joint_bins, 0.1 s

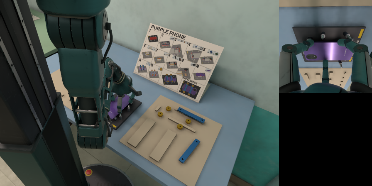R joints -91 -10 124 -34 -92 -124, 134 263 42, -1 2 -100, -88 -47 0, 78, tips 0 -45 152, 40 23 152, -45 26 152. Torso joints 731. Base. Camera 212 -382 719, 0 73 -68, 100 5 6

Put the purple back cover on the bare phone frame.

128 128 128 128 128 128 145 128 124 128 131 130 128 125 130 128 128 128 128 128
